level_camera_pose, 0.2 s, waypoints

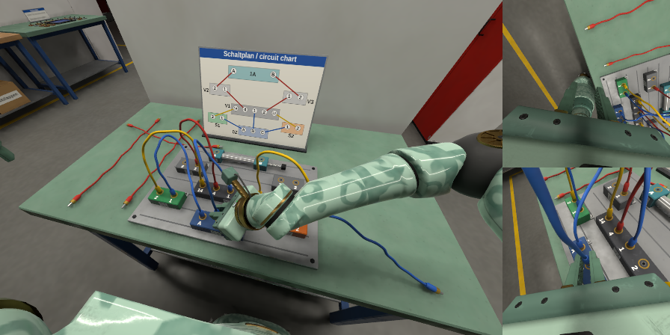R -86 412 226, -64 68 36, 48 -1 88, 13. L -465 225 225, 1 100 1, 73 -1 69, 34. Base. Head 12 47. Camera 503, 0 74 68, 100 0 0
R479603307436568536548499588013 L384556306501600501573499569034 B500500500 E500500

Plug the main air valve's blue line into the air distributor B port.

R478605307435568536548500588000
